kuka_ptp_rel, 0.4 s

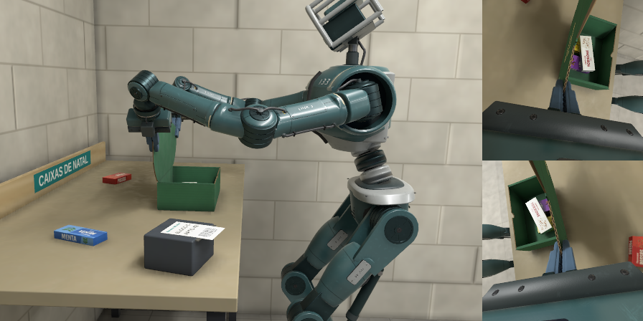R joints 72 28 -44 56 -91 96 -62, 606 -174 194, 2 60 -80, 100 -6 -2, 3. L joints 75 27 -47 54 -90 96 -65, 609 173 200, 0 -58 -81, -100 -3 1, 3. Torso joints 348. Base. Camera 358 1391 388, 0 -98 -18, -100 -1 2

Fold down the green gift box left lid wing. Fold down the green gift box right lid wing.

R: PTP_REL {A1 -4.57, A2 5.75, A3 -0.19, A4 17.00, A5 -4.66, A6 -6.13, A7 22.71}
R: GRIP(5.2)
L: PTP_REL {A1 -6.00, A2 5.84, A3 2.38, A4 18.19, A5 -5.70, A6 -5.89, A7 22.70}
L: GRIP(4.4)
